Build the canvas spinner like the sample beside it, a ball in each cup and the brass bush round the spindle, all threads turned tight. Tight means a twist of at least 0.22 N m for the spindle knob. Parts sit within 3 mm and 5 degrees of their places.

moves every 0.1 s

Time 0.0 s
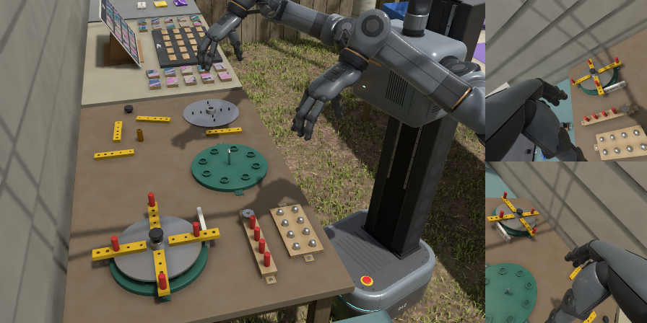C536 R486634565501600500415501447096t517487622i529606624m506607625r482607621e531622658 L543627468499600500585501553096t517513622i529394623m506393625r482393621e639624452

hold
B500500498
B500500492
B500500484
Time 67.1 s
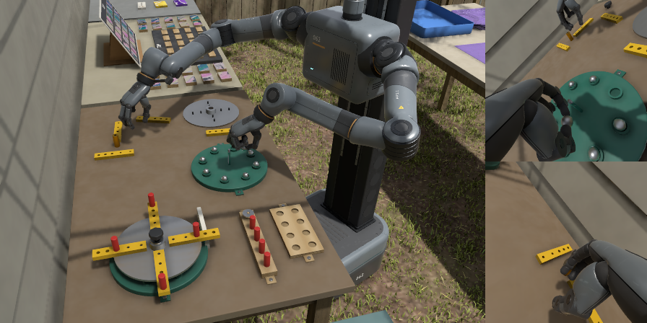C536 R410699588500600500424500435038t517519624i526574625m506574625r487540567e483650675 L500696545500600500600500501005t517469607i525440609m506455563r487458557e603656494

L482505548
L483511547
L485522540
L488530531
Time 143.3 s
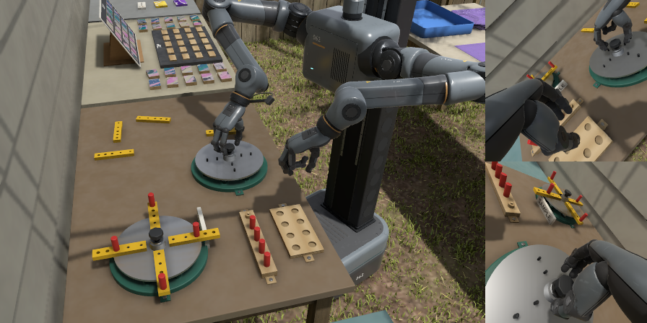C536 R491697546499600502439501421048t517515623i526579625m506579624r487540566e478615646 L538676490500600500600500501033t517478624i526428625m506429625r487460566e651620501

R500499501501452499500e502487521
R500500501500458499500e506475505
R500500500500463499500
R498499499500470499500
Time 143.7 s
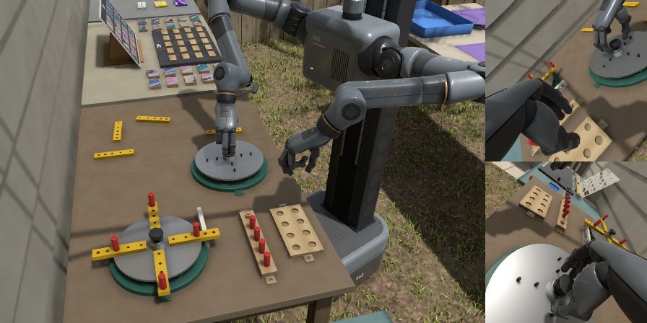C536 R491697546499600502501502400048t517515623i526579625m506579624r487540566e481606649 L538676490500600500600500501033t517478624i526428625m506429625r487460566e651620501

R498499499500475500500e504491491
R499499500500477500500e495515501
R500500501501477499500e490530506
R500500501501470500500e488545504
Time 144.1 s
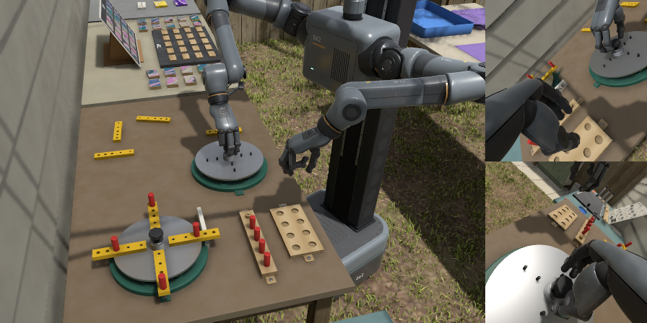C536 R491696546499600501536501407048t517515623i526579625m506579624r487540566e480609648 L538676490500600500600500501033t517478624i526428625m506429625r487460566e651620501

R500500501501461500500e490553497
R500500501501455499500
R500500500501451499500
R500499499501447499500
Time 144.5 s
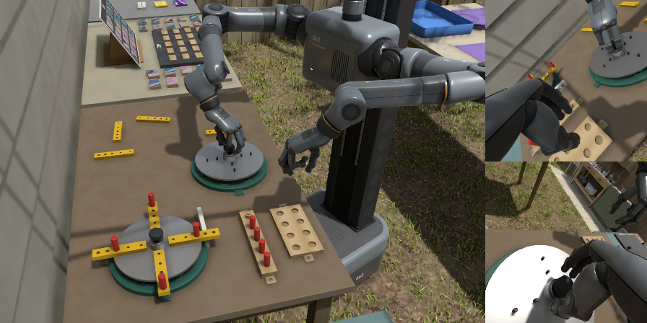C536 R490696546499600501580501440048t517515623i526579625m506579624r487540566e477628641 L538676490500600500600500501033t517478624i526428625m506429625r487460566e651620501

R500500499501446500500e512513450
R500500499502446500500
R499500499502446501500e521499448
R500500499501446501500
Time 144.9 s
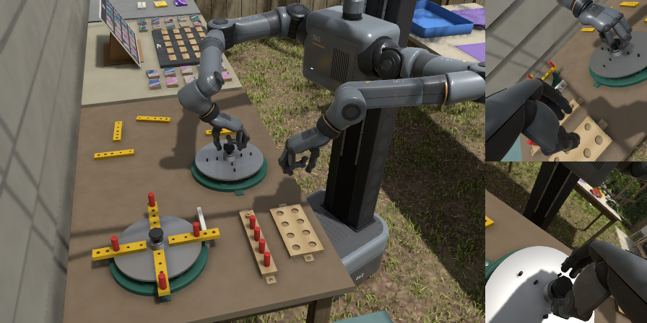C536 R490697546500600501596499527048t517515623i526579625m506579624r487540566e484632619 L538676490500600500600500501033t517478624i526428625m506429625r487460566e651620501

R500499499501446501500e522496462
R499500499501449502500e522485466 Le500499500
R499499499501458502500e518479476
R499499499501470502500
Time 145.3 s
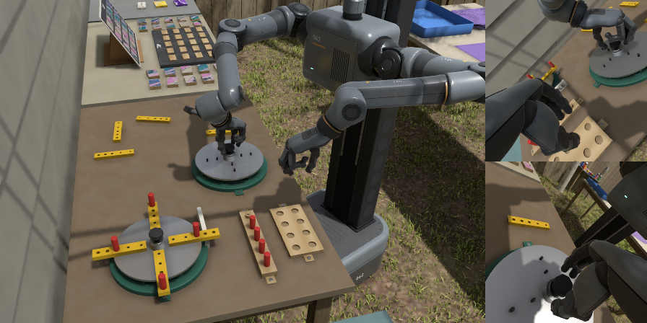C536 R491696546500600501553499585048t517515623i526579625m506579624r487540566e492627606 L538676490500600500600500501033t517478624i526428625m506429625r487460566e651619501

R499499500501485501500
hold
R499500500500500501500
R500500500
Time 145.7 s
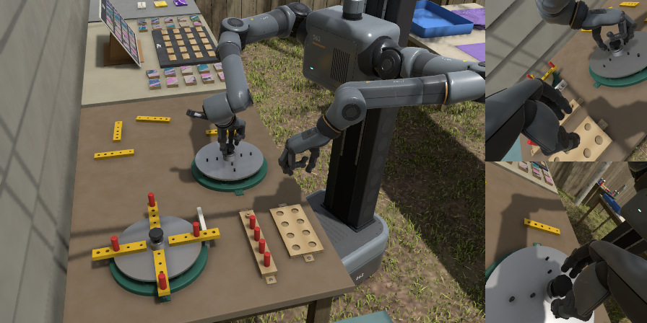C536 R490696546500600501542499591048t517515623i526579625m506579624r487540566e493627604 L538676490500600500600500501033t517478624i526428625m506429625r487460566e651619501

hold
hold
hold
Re497510502
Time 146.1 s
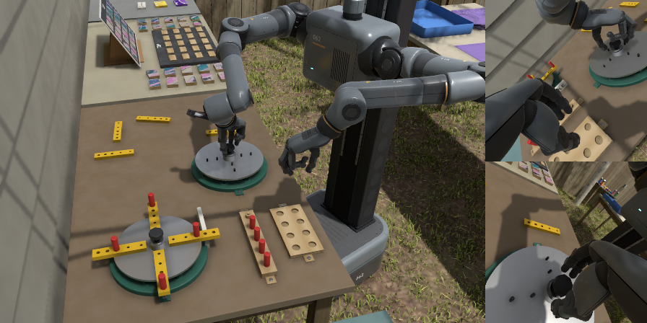C536 R490696546499600501542499591048t517515623i526579625m506579624r487540566e493627604 L538676490500600500600500501033t517478624i526428625m506429625r487460566e651619501

Rt500503500i500497500m500498500e496514503
R500501501t500505500i499495500m500495500
R500502501i499495500
Rt500504500i499494500m500495500
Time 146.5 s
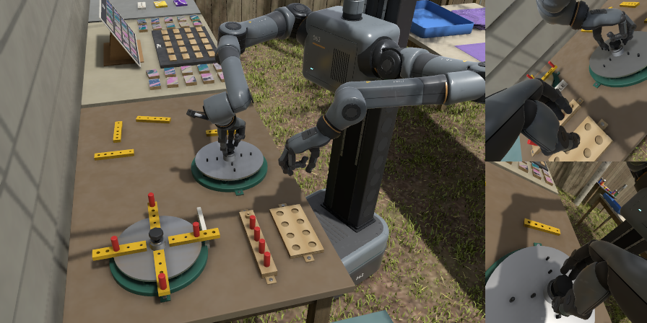C536 R490697546499600501542499591039t517519623i526574625m506574624r487540566e492630606 L538676490500600500600500501033t517478624i526428625m506429625r487460566e651619501

Rt500504500i499494500m500495500
Ri499494500m500495500
Rt500504500i499494500m500495500
Rt500504500i500499499m500495500
Rt500499500m500495500
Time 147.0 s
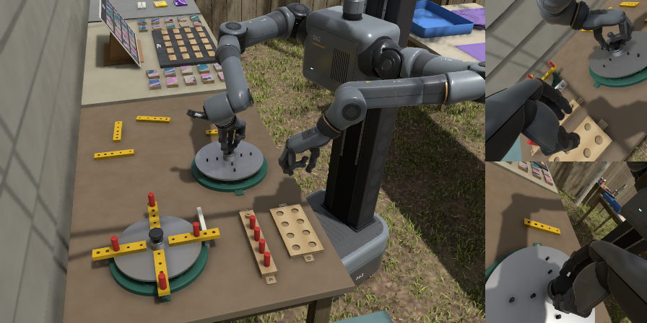C536 R490697546499600501542499591030t517522624i526569625m506568625r487540566e492630606 L538676490500600500600500501033t517478624i526428625m506429625r487460566e651620501

Rt501511498i499491498m500496498r500500499
R500500500500502500500t502522494i499485497m500491496r500500497e501495499
R500500500500512500500t503530490i499482495m500487494e499498502
R500500500500525500500t502522494i499486497m500491497r500500497
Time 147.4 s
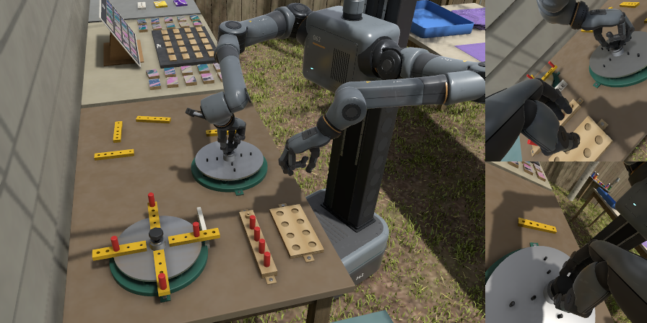C536 R490697546499600502553499585027t516524623i525568625m506567624r487540564e492630606 L538676490500600500600500501033t517478624i526428625m506429625r487460566e651620501

R500500500499539500500i499487497r500500497
R500500501499548501500e482499525
R500500501499552501500t504522494i499486496m500491496r500500497
R500500501499554500500t504526492i499485495m500489495e478494541
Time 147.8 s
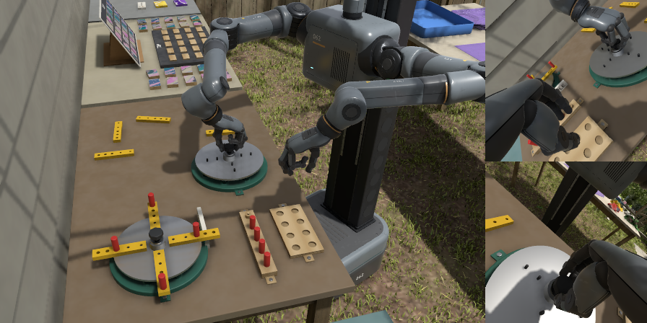C536 R490697546499600502596501527027t515523623i525567625m506567624r487540560e486630616 L538676490500600500600500501033t517478624i526428625m506429625r487460566e651619501

R501500501498554500500t505529491i499483495m500488495r500501497
R501500502498553501500t505530490m500488495e482488550
R501500502499553501500r500501498
R501501502499553501500r500501499e493477544
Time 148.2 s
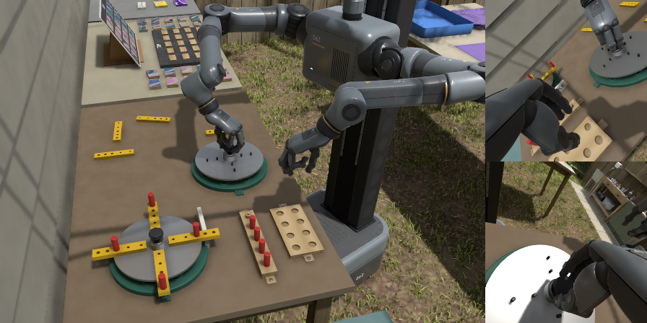C536 R490697546499600502586502448027t514523623i525567625m506566624r487542557e478625636 L538676490500600500600500501033t517478624i526428625m506429625r487460566e651620501

R501501502499548501500
R501501502499544501500e503468524
R501501502499538501500t508530490r500501499
R501501502499529501500
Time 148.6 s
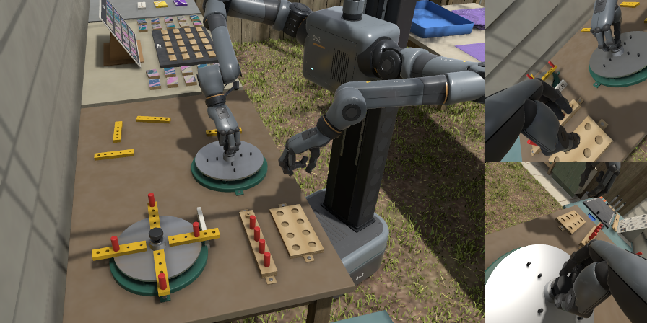C536 R490697546499600502539502408027t515524623i525567625m506567624r486543556e479612647 L538676490500600500600500501033t517478624i526428625m506429625r487460566e651620501

R501501502499524501500e510468497
R501501502500522501500e511469493
R502501502500521501500
R503502502500525501500
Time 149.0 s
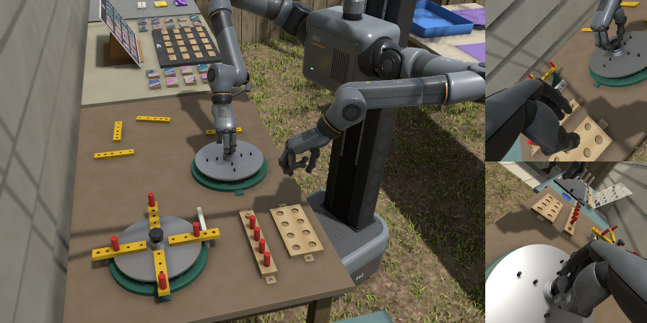C536 R490697546499600502506502400027t515524623i525567625m506567624r486543556e482602646 L538676490500600500600500501033t517478624i526428625m506429625r487460566e651619501

R503502502500532501500
R502501502499537501500e492524505
R502501501499543501500
R503501500500549501500
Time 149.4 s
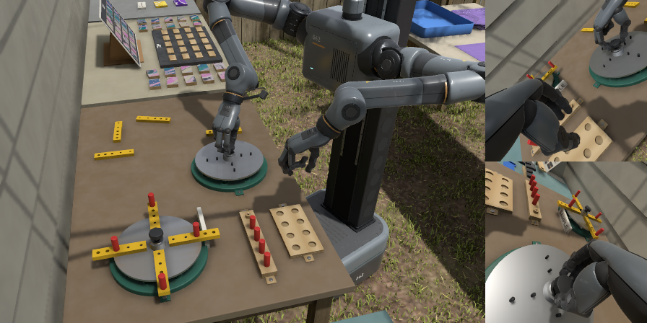C536 R490697546500600501456501410027t516524623i525568625m506567624r486543556e479611648 L538676490500600500600500501033t517478624i526428625m506429625r487460566e651619501

R503501500500552502500e502508464
R503501500500553502500
R502500500500554502500e509506453
R502500500500554501500
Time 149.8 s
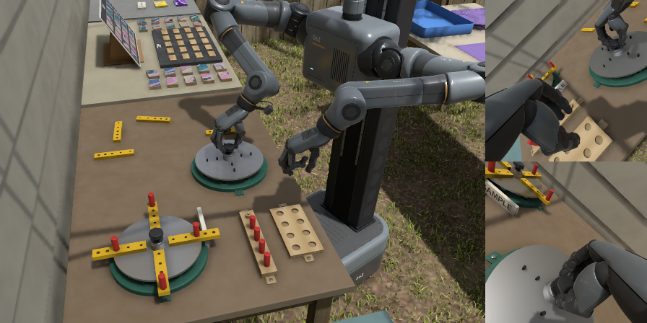C536 R490697546500600500402500479026t513525623i525568625m506568624r486543556e481615632 L538676490500600500600500501033t517478624i526428625m506429625r487460566e651619501

R502500500500546501500t510529490i498482494m500486494e512509461
R502500500501536501500
R500500501500492500500
hold
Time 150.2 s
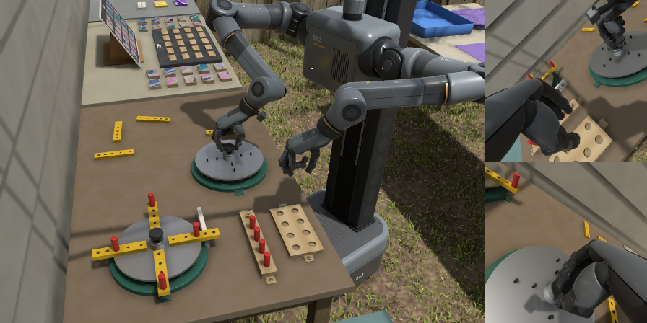C536 R490697546500600500400500505026t514524623i525567625m506567624r486543556e483617624 L538676490500600500600500501033t517478624i526428625m506429625r487460566e651619501

hold
hold
hold
R501500499500508500500
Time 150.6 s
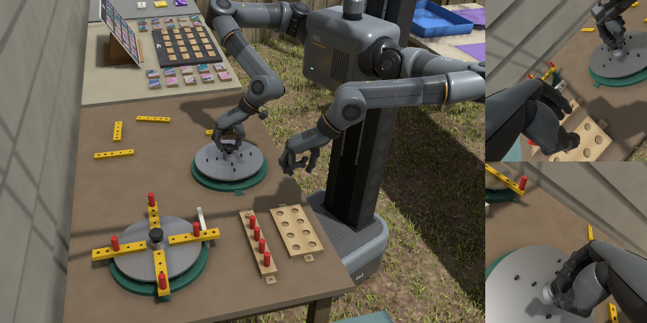C536 R490697546500600500400500499026t517524623i525568625m506566624r486543556e482617626 L538676490500600500600500501033t517478624i526428625m506429625r487460566e651619501

R501500499500516500500
R501500499501519500500
R501500499501519500500e507502484
R501499500500514500500t512529490m500486495
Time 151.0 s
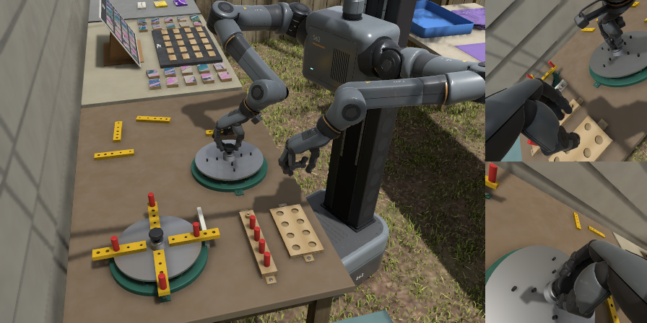C536 R490697546501600500403501522026t512525623i525567625m506568624r486543556e484619620 L538676490500600500600500501033t517478624i526428625m506429625r487460566e651619501

R501500501500496500500
Rt515529490
hold
hold
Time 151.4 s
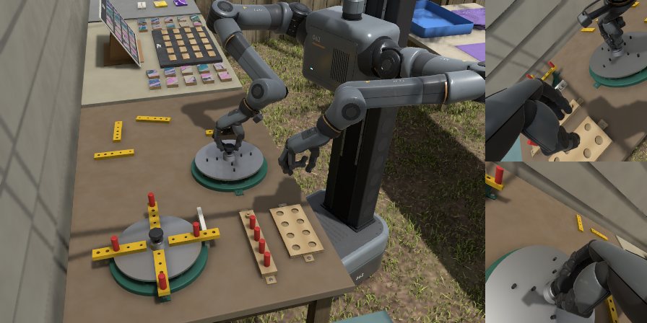C536 R490697546501600500402501518026t514524623i525567625m506567624r486543556e484618621 L538676490500600500600500501033t517478624i526428625m506429625r487460566e651619501

hold
Rt509521494i499487496m500490496
R500501500t503506499i500496499m500497499
Rt500499500i500501500m500501500
Rt501499500i500501500m500501500
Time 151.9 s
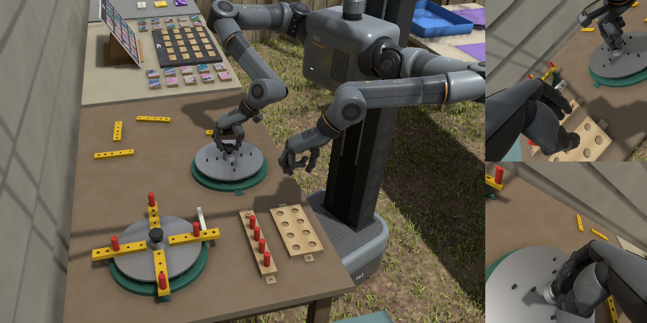C536 R490697546500600500402501518029t514523623i525568625m506569624r486543556e484618621 L538676490500600500600500501033t517478624i526428625m506429625r487460566e651619501

Rt501499500i500502500m500501500
Rt501498500i500502500m500502500
Rt501494500i501507500m500506500r500499502
R500500500t502493500i501509499m500509500r500498506
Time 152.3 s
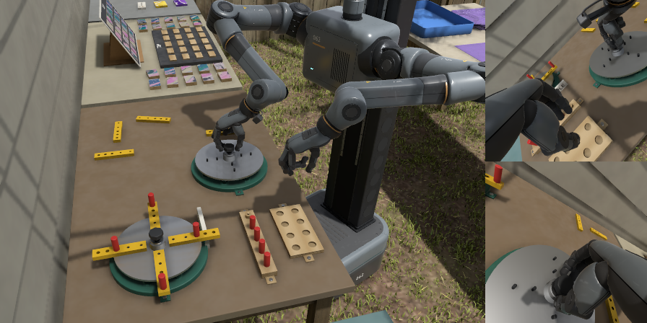C536 R490697546501600500402501519035t515520623i526572625m506572624r486543556e484618621 L538676490500600500600500501033t517478624i526428625m506429625r487460566e651620501

R500496500t502496500i501506499m500506500r500497506
R500493500i500502500m500502500r500498506
R500489500r500500505
R499486501i500499500
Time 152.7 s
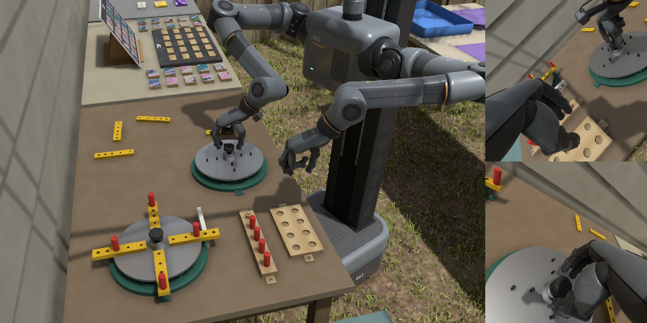C536 R490695546500600500402500519045t516516623i526578625m506577624r487540564e484617622 L538676490500600500600500501033t517478624i526428625m506429625r487460566e651620501

R491482509500497500500i500499500r500500502
R481481520500493500500r500500501
R470486532500487500500
R461492540500481500500
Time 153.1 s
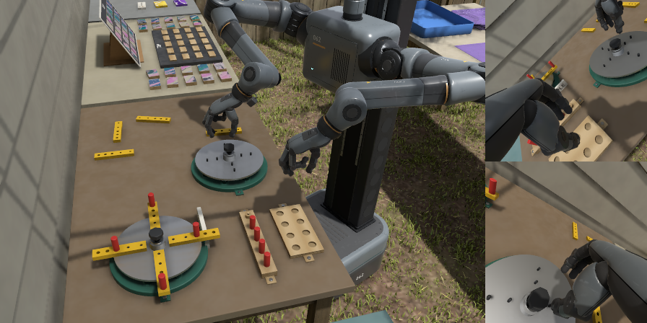C536 R482687554500600500400500508045t516516623i526577625m506577624r487540566e480613636 L538676490500600500600500501033t517478624i526428625m506429625r487460566e651620501

R458497543500477500500e495493574
R458499543501473500500e503495576
R459500543501471500500e511498576
R459500543500470500500e519500571
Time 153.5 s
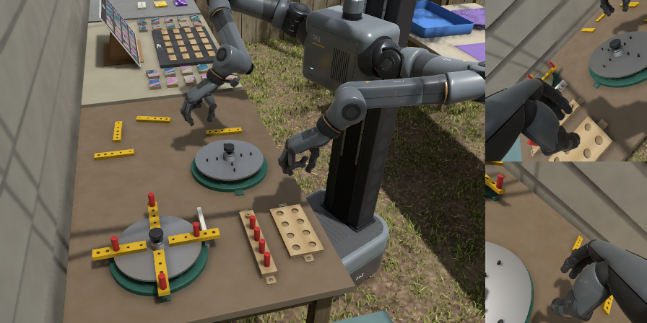C536 R466686570501600500403501474045t516516623i526577625m506577624r487540566e482611668 L538676490500600500600500501033t517478624i526428625m506429625r487460566e651619501

R458500543500468500500e525499563
R458500543500467500500
R461499539500470500500
R466499534500474500500
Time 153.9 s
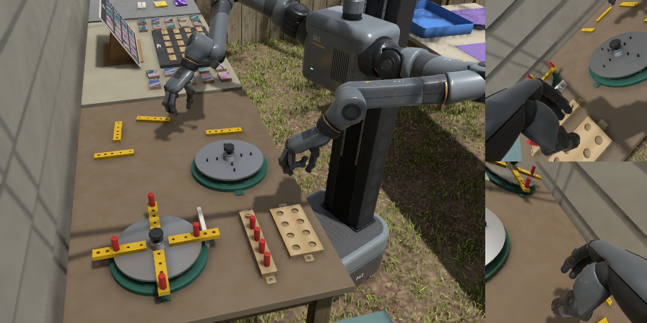C536 R446687592501600500430501429045t516516623i526577625m506577624r487540566e492611691 L538676490500600500600500501033t517478624i526428625m506429625r487460566e651620501

R468500532500476500500
R469500531501477500500
R470500531501478500500
R468504533500479500500
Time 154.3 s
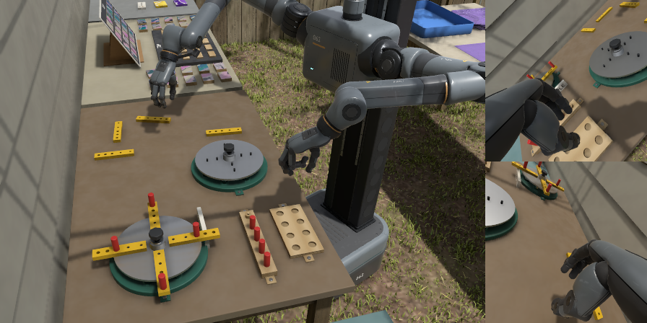C536 R432686606500600501458501409045t516516623i526577625m506577624r487540566e495610694 L538676490500600500600500501033t517478624i526428625m506429625r487460566e651619501

R465509536500478500500
R467518533500479500500
R473531527500484500500
R482537518500490500500
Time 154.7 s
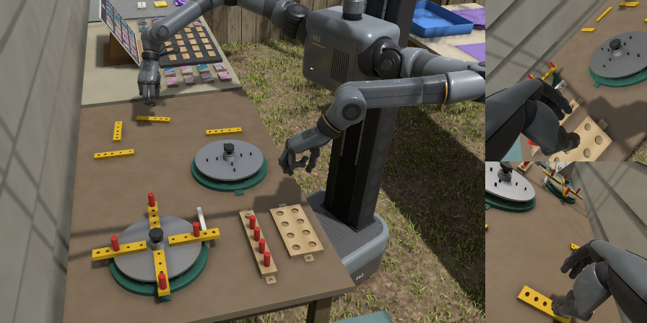C536 R418695620500600500486500401045t516516623i526577625m506577624r487540566e489615688 L538676490500600500600500501033t517478624i526428625m506429625r487460566e651619501

R492533508
R498521502
R501509500
R500501500500500501500
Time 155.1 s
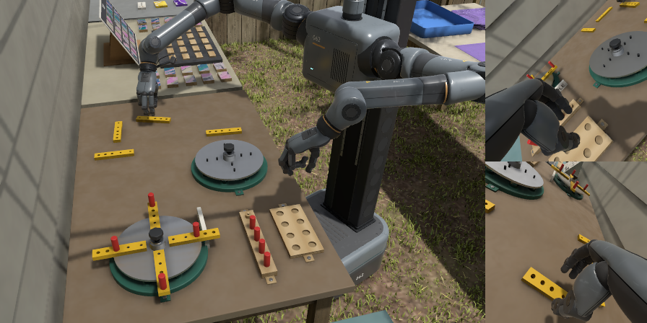C536 R416705623501600500489500401045t516516623i526577625m506577624r487540566e486620685 L538676490500600500600500501033t517478624i526428625m506429625r487460566e651619501

hold
hold
hold
R499508499t500503500i500497500m500497500
R498516498t500505500i500495500m500495500
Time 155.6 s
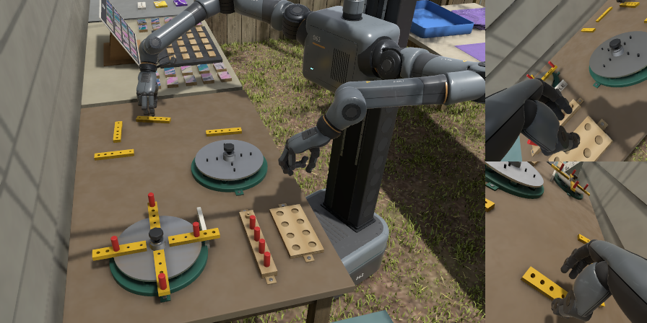C536 R416706623500600500489500401043t517517623i526576625m506577624r487540566e486621685 L538676490500600500600500501033t517478624i526428625m506429625r487460566e651620501

R498519498500501500500
R499517499t500504500i500495500m500495500
R500512500t500503500i500495500m500495500
R500508500t500503500i500495500m500495500
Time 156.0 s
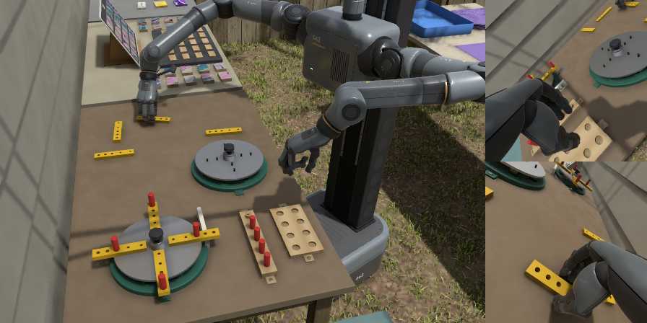C536 R416714622500600500489500401032t517522623i526570625m506570624r487540566e484624683 L538676490500600500600500501033t517478624i526428625m506429625r487460566e651619501

R500504500t500503500i500495500m500495500
Rt500503500i500495500m500495500
Rt500504500i500495500m500495500
Ri500495500m500495500
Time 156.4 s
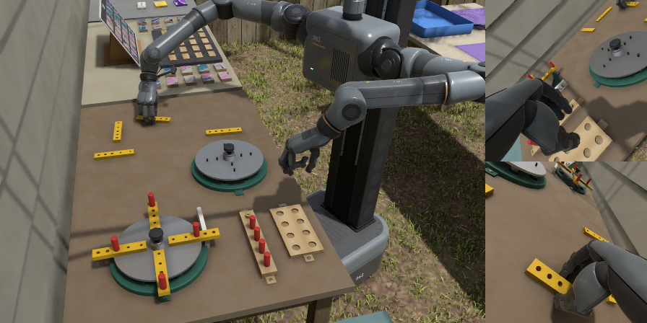C536 R416714622500600500489500401024t517524623i525564625m506564625r487540566e484625682 L538676490500600500600500501033t517478624i526428625m506429625r487460566e651619501

Rt500502500i500498500m500499500
Rt501510498i500496498m500496498r500500498
Rt502518495i499493497m500493496r500500497
R500498500t502520494i499491497m500492496
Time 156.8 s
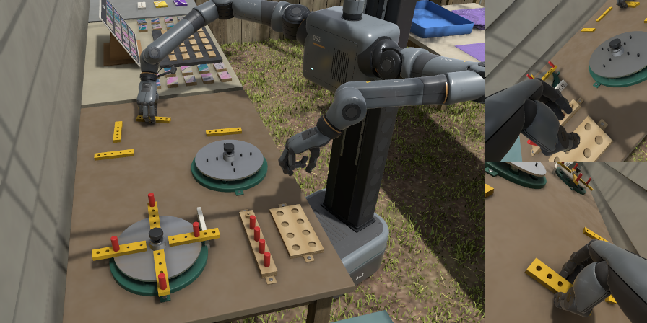C536 R416715622500600500489500401021t517526623i525563624m506563624r487540564e484625683 L538676490500600500600500501033t517478624i526428625m506429625r487460566e651620501

R500485500t502520494i499490497m500491496r500500497
R500468500t502519495m500491497r500500497e505484506
R501452500i499489497e508478509
R503443499r500500497e511478512
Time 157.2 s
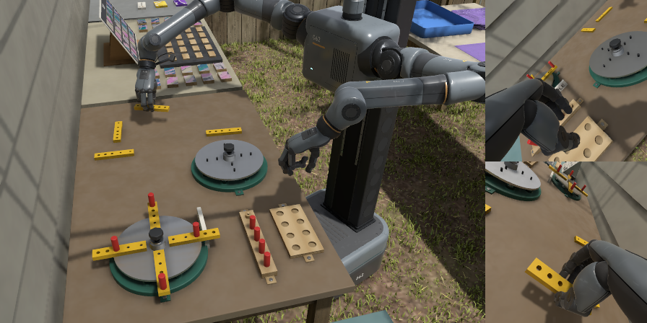C536 R415702622500600500489500401021t517526623i525563624m506563624r487540561e486619685 L538676490500600500600500501033t517478624i526428625m506429625r487460566e651619501

R511445494500499500500e513480514
R521454486
R534473476500497499500r500501498
R545491468500495499500
